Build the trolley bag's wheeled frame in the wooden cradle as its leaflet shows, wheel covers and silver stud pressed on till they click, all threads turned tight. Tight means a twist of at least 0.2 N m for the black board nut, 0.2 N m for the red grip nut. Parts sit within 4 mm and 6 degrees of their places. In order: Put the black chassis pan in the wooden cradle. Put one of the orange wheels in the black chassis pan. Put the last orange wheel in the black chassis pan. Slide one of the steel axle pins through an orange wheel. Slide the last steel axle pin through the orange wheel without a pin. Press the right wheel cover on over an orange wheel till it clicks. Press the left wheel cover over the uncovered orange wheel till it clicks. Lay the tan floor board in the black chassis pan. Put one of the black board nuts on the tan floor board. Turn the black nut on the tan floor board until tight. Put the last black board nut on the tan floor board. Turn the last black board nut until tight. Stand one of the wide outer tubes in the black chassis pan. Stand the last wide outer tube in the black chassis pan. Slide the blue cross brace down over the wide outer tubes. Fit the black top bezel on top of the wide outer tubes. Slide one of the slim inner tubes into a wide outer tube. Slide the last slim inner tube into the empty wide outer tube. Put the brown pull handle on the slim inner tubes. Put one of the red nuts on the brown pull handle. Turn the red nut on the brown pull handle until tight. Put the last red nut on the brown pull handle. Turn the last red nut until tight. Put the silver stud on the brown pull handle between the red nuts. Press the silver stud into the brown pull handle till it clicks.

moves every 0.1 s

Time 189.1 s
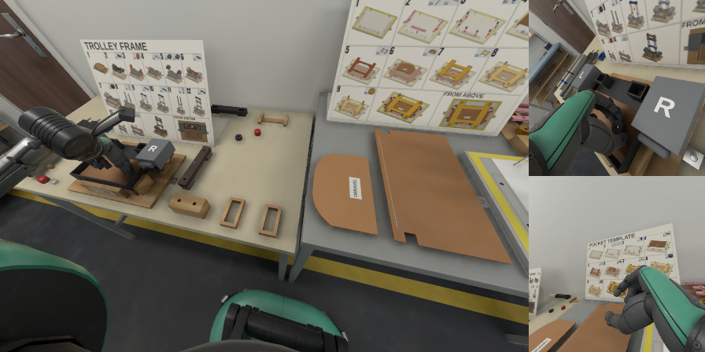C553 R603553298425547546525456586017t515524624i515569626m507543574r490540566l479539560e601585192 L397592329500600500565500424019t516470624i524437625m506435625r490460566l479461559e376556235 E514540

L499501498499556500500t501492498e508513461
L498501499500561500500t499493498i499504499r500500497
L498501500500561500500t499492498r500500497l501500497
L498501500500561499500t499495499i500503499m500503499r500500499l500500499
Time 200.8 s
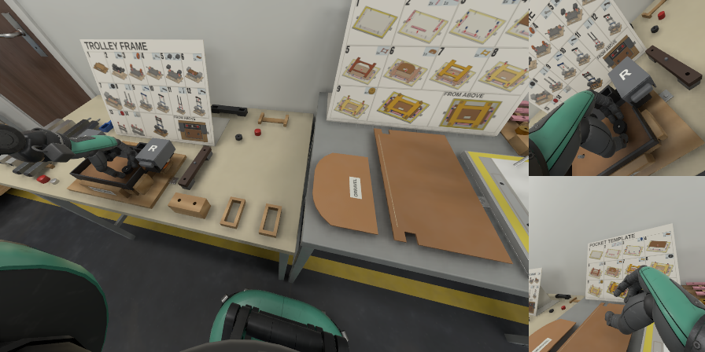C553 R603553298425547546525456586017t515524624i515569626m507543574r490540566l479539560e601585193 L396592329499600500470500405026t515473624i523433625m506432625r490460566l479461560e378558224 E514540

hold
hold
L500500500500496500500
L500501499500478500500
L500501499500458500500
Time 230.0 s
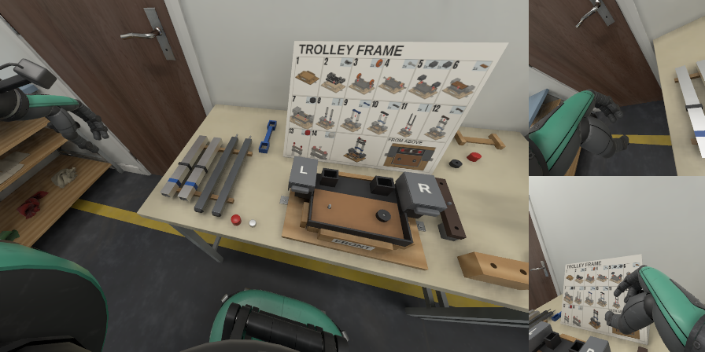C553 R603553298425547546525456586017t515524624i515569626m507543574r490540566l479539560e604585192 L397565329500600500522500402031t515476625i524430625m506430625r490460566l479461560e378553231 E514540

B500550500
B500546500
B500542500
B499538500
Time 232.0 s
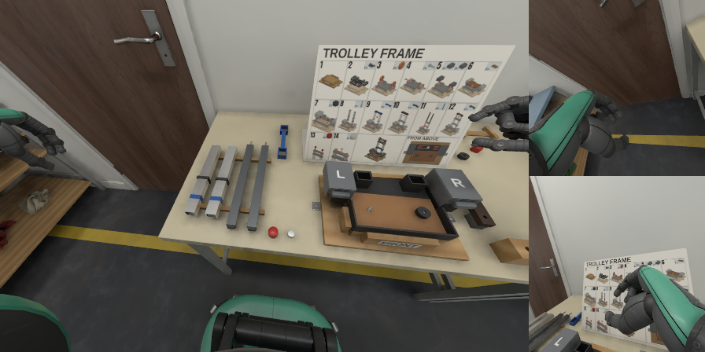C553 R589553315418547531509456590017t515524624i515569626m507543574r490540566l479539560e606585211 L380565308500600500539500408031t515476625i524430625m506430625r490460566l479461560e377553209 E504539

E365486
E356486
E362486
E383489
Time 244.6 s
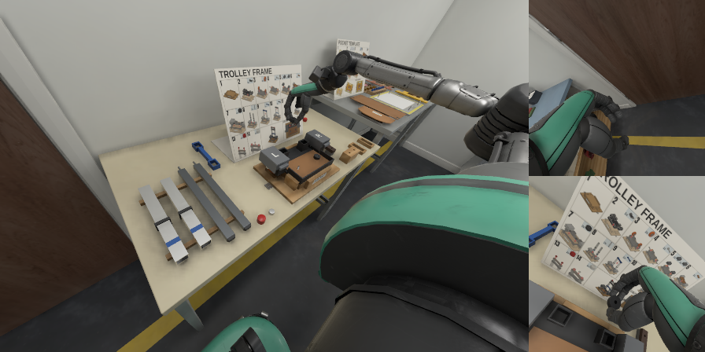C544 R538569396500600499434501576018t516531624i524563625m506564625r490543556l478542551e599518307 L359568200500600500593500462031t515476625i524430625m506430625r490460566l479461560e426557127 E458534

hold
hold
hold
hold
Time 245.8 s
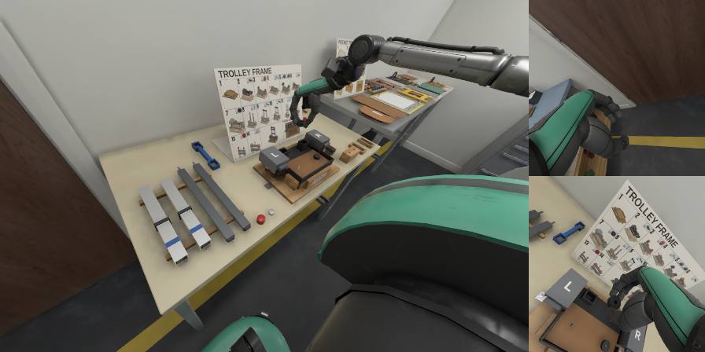C544 R540561373509600499428507569018t516531624i524563625m506564625r490543556l478542551e605505291 L359568200500600500593500462031t515476625i524430625m506430625r490460566l479461560e426557127 E458534

R516525460500482505500
R513539478499483505500
R510547495498485505500
R507547504498488503500
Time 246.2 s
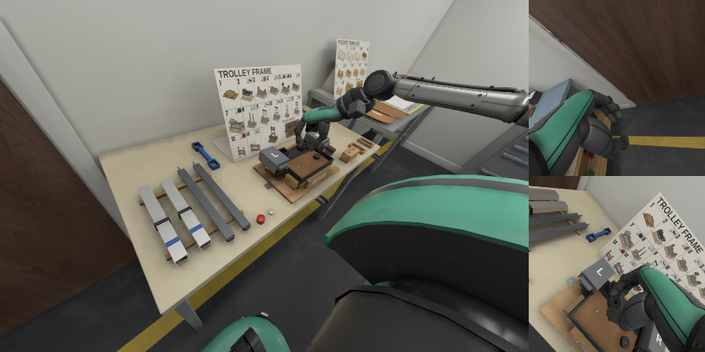C544 R546575363503600501414502551018t516531624i524563625m506564625r490543556l478542551e611511283 L359568200500600500593500462031t515476625i524430625m506430625r490460566l479461560e426557127 E458534

R505539506499491502500
R503530503
R501523501500498501500
R501514500
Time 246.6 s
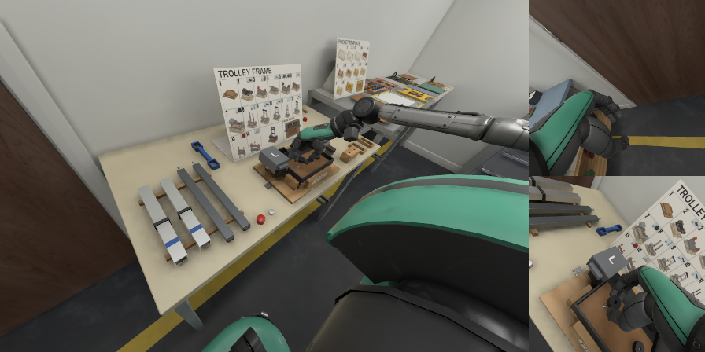C544 R547589364501600500410501544018t516531624i524563625m506564625r490543556l478542551e612516287 L359568200500600500593500462031t515476625i524430625m506430625r490460566l479461560e426557127 E458534

R500505500
hold
hold
hold
hold
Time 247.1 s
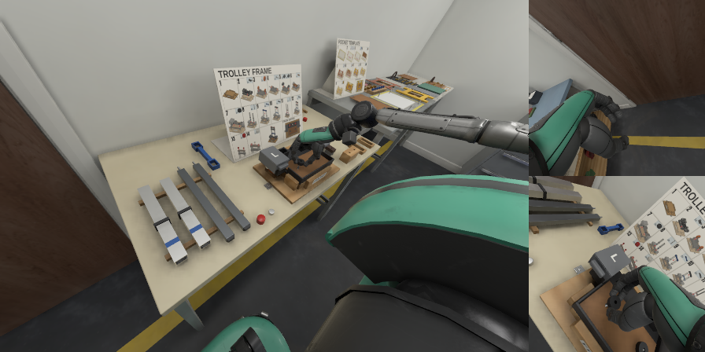C544 R547590364500600500410500544018t516531624i524563625m506564625r490543556l478542551e612517287 L359568200500600500593500462031t515476625i524430625m506430625r490460566l479461560e426557127 E458534

R499502499
R499505499
R499507499t500512497m500494497
R500508500
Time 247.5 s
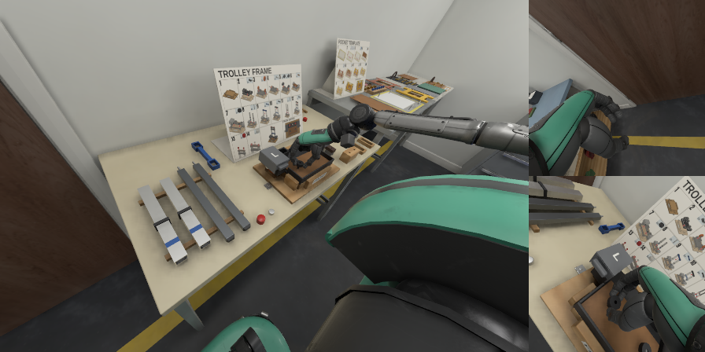C544 R547592364500600500410500544018t515531624i524563625m506564624r490543556l478542551e611517288 L359568200500600500593500462031t515476625i524430625m506430625r490460566l479461560e426557127 E458534

R500508500
R500508500
R500505500
hold
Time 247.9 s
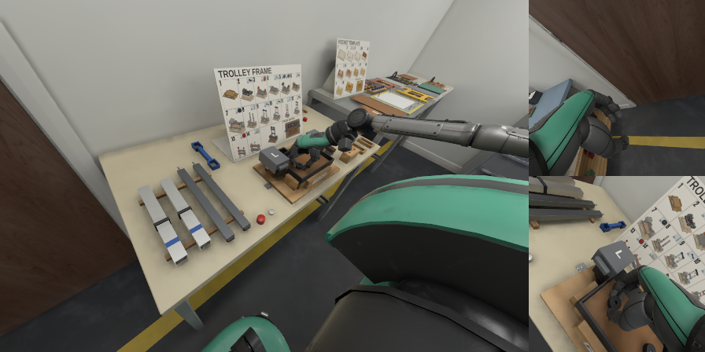C544 R547594364500600500410500544018t515530624i524563625m506564624r490543556l478542551e611518289 L359568200500600500593500462031t515476625i524430625m506430625r490460566l479461560e426557127 E458534

hold
R501501500500513499500
R501501500500526499500e492470495
R501501500500533500500
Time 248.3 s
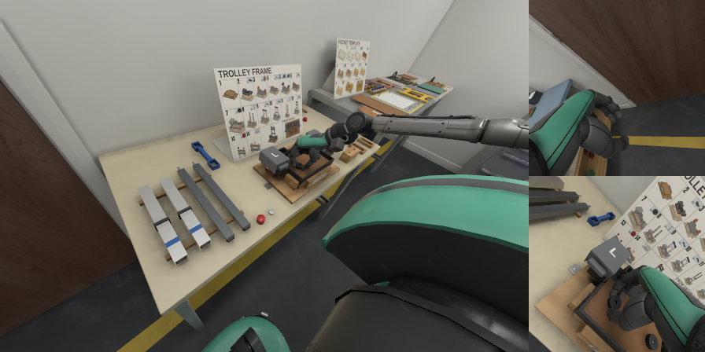C544 R547594364501600500422501563018t514531624i524563625m506564624r490543556l478542551e610513287 L359568200500600500593500462031t515476625i524430625m506430625r490460566l479461560e426557127 E458534

R501501500500531500500t503512496
R501501500500524500500
R500501500500518500500
R500501499500516500500t502514496i498493498m500493498e469466509
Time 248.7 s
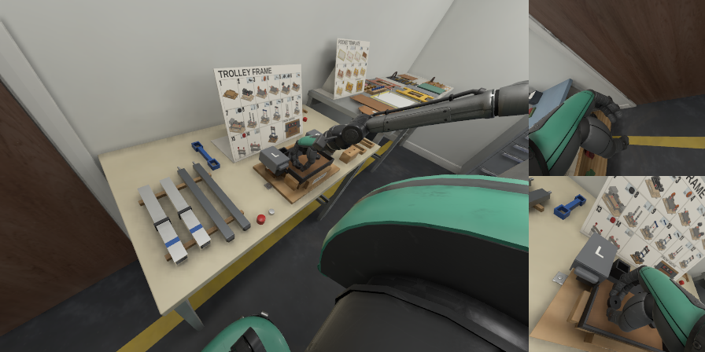C544 R547594364501600500446501584018t516531624i524563625m506564624r490543556l478542551e600495289 L359568200500600500593500462031t515476625i524430625m506430625r490460566l479461560e426557127 E458534

R499502498500516500500t502516496i498492498
R499502499500516501500t502516495
R500501500500516501500m499492497
R500501500500517500500t504514496i499493498m499493497
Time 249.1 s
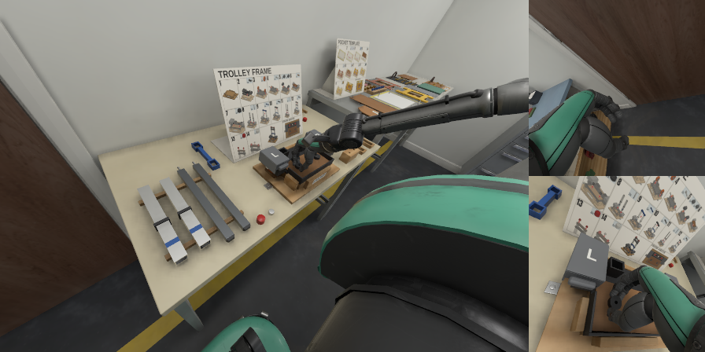C544 R546594364500600500465500594017t515531624i523563625m506564624r490543556l478542551e599494290 L359568200500600500593500462031t515476625i524430625m506430625r490460566l479461560e426557127 E458534

R499502500499529499500t504513496
R499502500500546499500t503512496i499493498m500494498
R499501501501557500500
R499501501501560500500t502511497i499495498m500495498
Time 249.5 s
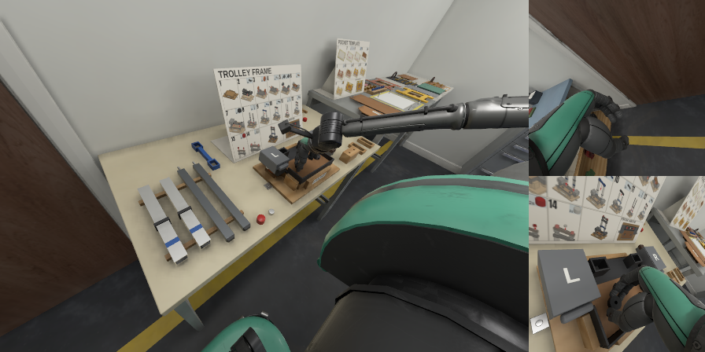C544 R546595364500600500527500596018t515531624i523563625m506564624r490543556l478542551e603505295 L359568200500600500593500462031t515476625i524430625m506430625r490460566l479461560e426557127 E458534

R499501501501560500500t501505499i500498499m500498499
R499501501501558500500t501500500i500501500m500501500
R500501500500524499500t501499500i500502500m500501500
R501501499499479499500t501498500i500502500m500501500
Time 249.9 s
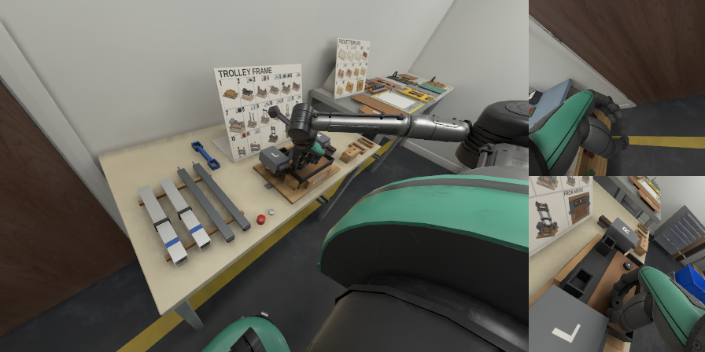C544 R546595364500600500571500571021t516529624i523564625m506566624r490543556l478542551e600523307 L359568199500600500593500462031t515476625i524430625m506430625r490460566l479461560e426557126 E458534

R502500498499449499500t500498500i500503500m500501500
R502498497499441500500t499497500i500504500m500503500
R501499498499440500500t499497500m500501500
R501500500499441501500i500503500m500501500r500499502l500499501
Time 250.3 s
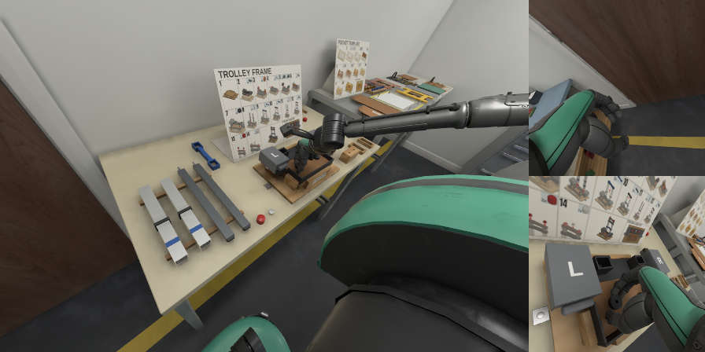C544 R546595364502600499498501600027t515526624i523568625m506568624r490543556l478542551e602503294 L359568200500600500593500462031t515476625i524430625m506430625r490460566l479461560e426557127 E458534

R501499501500454501500r500500503l501498503e491471483
R501498500501471501500r500500503
R500499500501482501500t500499500i500501501m500501501r500500503l501498503
R500499500500486501500r500500503l501499503
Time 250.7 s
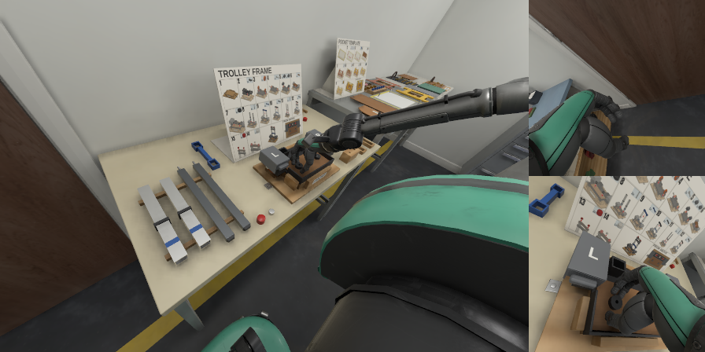C544 R547595364501600500459500591030t515525624i523570625m506569625r490542560l479539555e599494290 L359568199500600500593500462031t515476625i524430625m506430625r490460566l479461560e426557127 E458534

R501500500499486501500r500498505l500500502e481482506
R501499501500487500500m500501500l500500502
R501498502501487500500r500498503l500500502
R500499501501486500500r500500502
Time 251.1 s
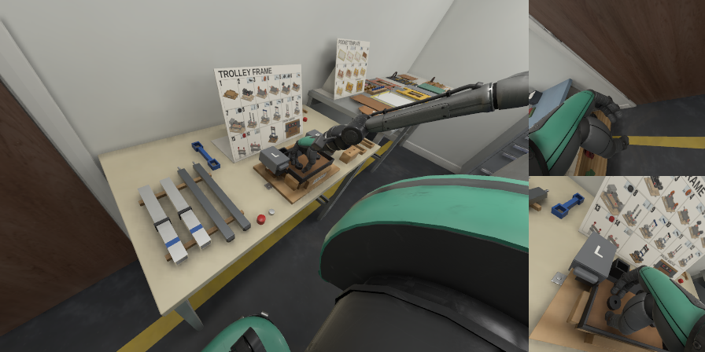C544 R547595364501600500443500582031t515524624i523570626m506570625r490540565l479539558e597492290 L359568200500600500593500462031t515476625i524430625m506430625r490460566l479461560e426557127 E458534

R501500500500482500500t500504500i500494499m500495500l500500502
R501501500500475500500m500495500
R499501500500468500500i500495500m500495500
R499500499500468500500t500501500i500499500m500499500
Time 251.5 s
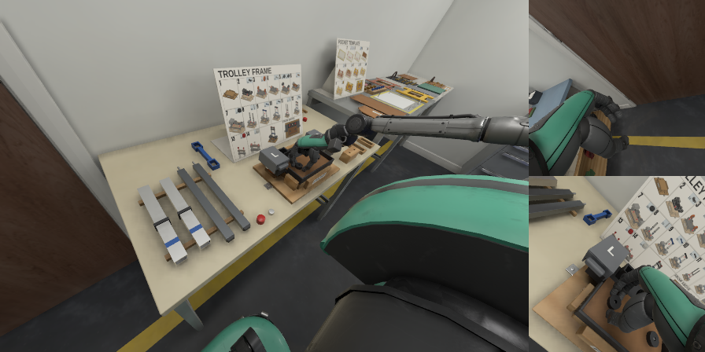C544 R547595364501600500418500557022t515528624i523565625m506565625r490540566l478539559e609511287 L359568200500600500593500462031t515476625i524430625m506430625r490460566l479461560e426557127 E458534

R500499499500488500500t501509498i500496499m500496498r500500498l500501499
R501499500500514500500t501517495i499493498m500493497r500500497l501500497
R501500500500530499500t501518494i499492497m500492497l501501497
R500499500500531500500t501517495i499490497m499491497r500500497
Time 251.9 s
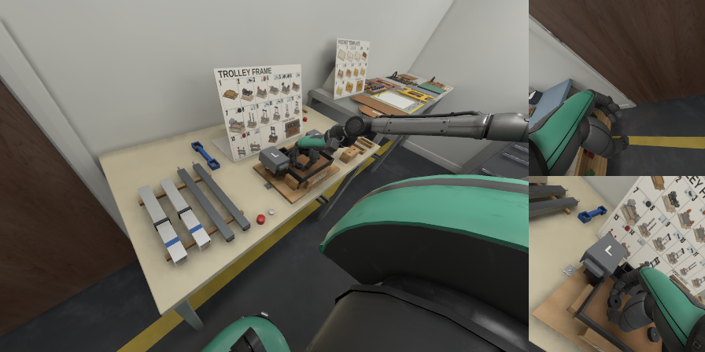C544 R547595364501600500429501571018t515531623i524564625m507564625r490540563l479540556e609509287 L359568200500600500593500462031t515476625i524430625m506430625r490460566l479461560e426557127 E458534

R499499500500524500500t502515495i499491497r500500497l501500498e469452507
R499499500500518500500t502515496l500500498
R499500499500515500500t502513496i498493498m500493497r500500497l500500498e467464510
R499500499500514501500t501512497i499494499m500494498l500500498
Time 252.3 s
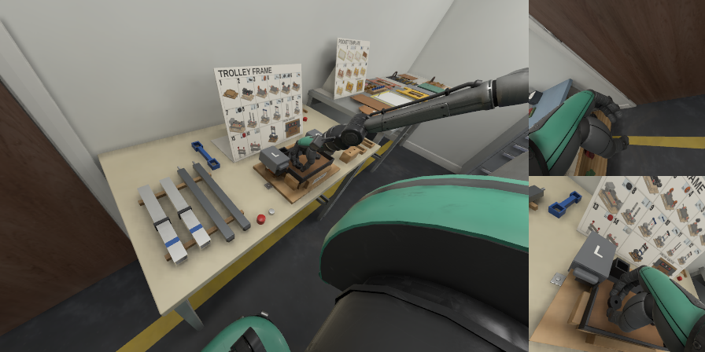C544 R547595364501600500449501586018t515530624i523563625m506563625r490540560l479540554e596491291 L359568200500600500593500462031t515476625i524430625m506430625r490460566l479461560e426557127 E458534

R499499499500514501500t501511497i499495499m500495498r500501497l500501498
R500500500500515500500t502510498l500501498
R500500500500515500500t502508498i499496499m500496499
R500500500500520500500t502507498i499497499r499501499l500501499
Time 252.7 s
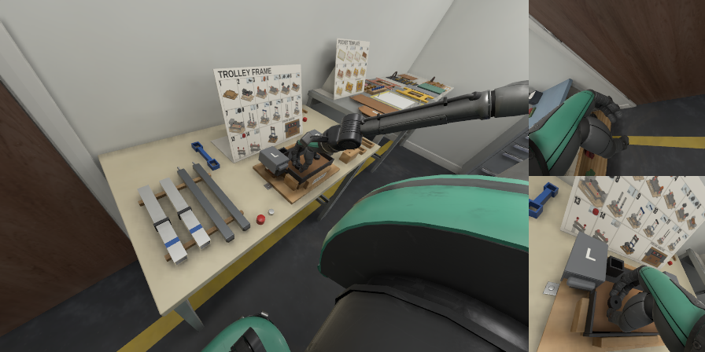C544 R546595364501600500468500595019t515530624i523563625m506564625r491541557l479541552e599495290 L359568200500600500593500462031t515476625i524430625m506430625r490460566l479461560e426557127 E458534

R499500500500535500500t502506498m500497499r499501499l500501499e510522508
R499500501500551500500t502505499i500497499r499501499
R499500501501559500500t502506499r500501499
R499500501501560499500t501505499i500498499
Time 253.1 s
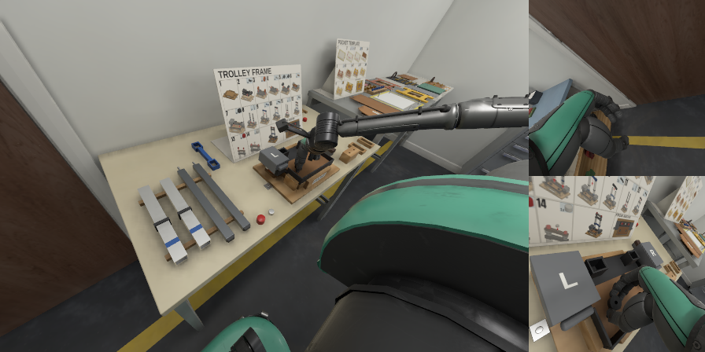C544 R546595364500600500535500594019t515529624i524563625m506564625r490542556l478542551e602506296 L359568200500600500593500462031t515476625i524430625m506430625r490460566l479461560e426557127 E458534

R499500501501560499500t500502500i499500500m500499500r500500501
R500500500500553500500t500500499i499502500m500501500r500499501
R501500499499533500500t500499500i500503501m500502500
Rt500498500i500503501m500502500
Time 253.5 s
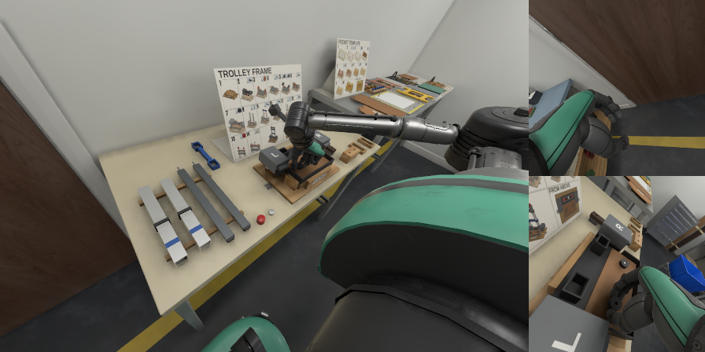C544 R546595364500600500582500558023t514528624i523565625m506566625r490542557l478542551e599526309 L359568200500600500593500462031t515476625i524430625m506430625r490460566l479461560e426557127 E458534

Rt501497500i500503500m500502500
Ri500503500m500502500
Rm500503500r500500502l500499503
Rt500499500i501502500r500499504
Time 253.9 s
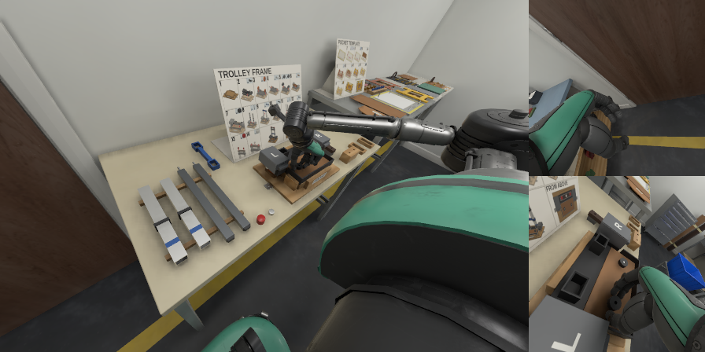C544 R546595364501600500582500557028t515525624i523568625m506569625r490541558l478541553e599528310 L359568200500600500593500462031t515476625i524430625m506430625r490460566l479461560e426557127 E458534

R500500500500493500500t500499500r500499503l501498506
R500500499500473500500r500499506
R500500499500453500500l500500503
R501499498500442500500t500499501r500500504l500500502
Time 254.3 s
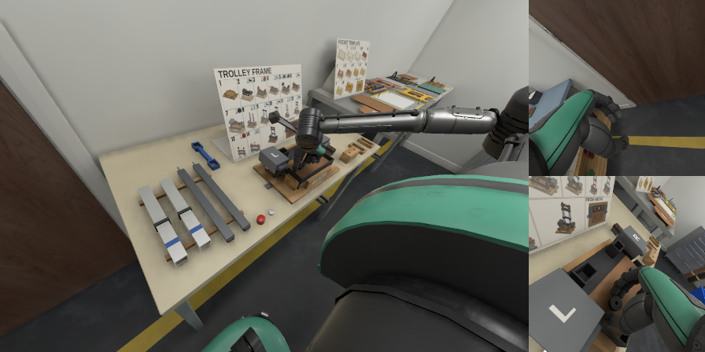C544 R546596364501600500550499586030t515525624i524569625m506570625r490540565l478540558e601515304 L359568200500600500593500462031t515476625i524430625m506430625r490460566l479461560e426557127 E458534

R501499498499440500500
R501499498499440500500
R501500499499445501500l500500501
R502499500500462501500
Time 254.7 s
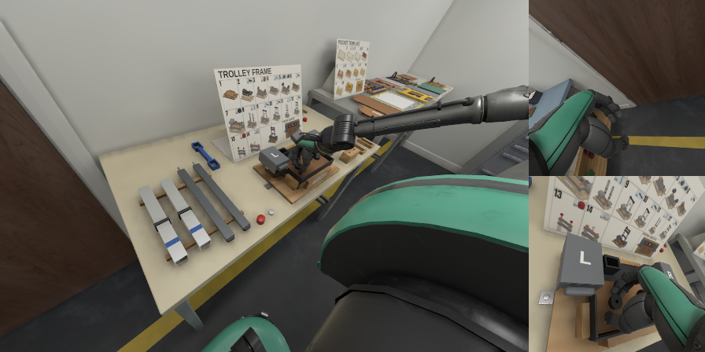C544 R546595364502600499475501597031t515524625i524569625m506570625r490540566l478539559e601498291 L359568200500600500593500462031t515476625i524430625m506430625r490460566l479461560e426557127 E458534

R501499500501479501500
R500499500500488501500
R500500499500490501500
R501499500500490501500
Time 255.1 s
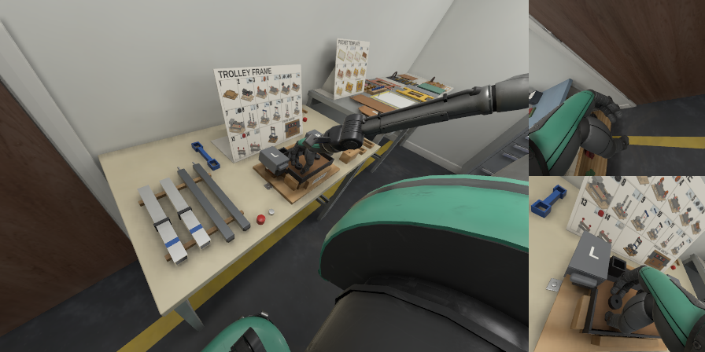C544 R547595364501600500458500591031t515524625i524569625m506570625r490540566l478539559e597493290 L359568200500600500593500462031t515476625i524430625m506430625r490460566l479461560e426557127 E458534

R500500499499490500500e482484505
R500500499499489500500e480485506
R501499502501490500500e498499501
R502498503502491500500
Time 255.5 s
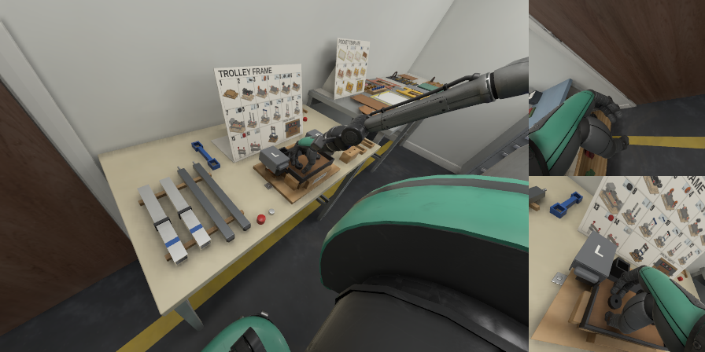C544 R547595364501600501445500584031t515524625i524569625m506570625r490540566l478539559e592488291 L359568199500600500593500462031t515476625i524430625m506430625r490460566l479461560e426557127 E458534

R501499501501490500500
R500501499500489500500t500502500m500499500
R500501500500483500500t500506500i500496500m500495500
R499500500499476500500
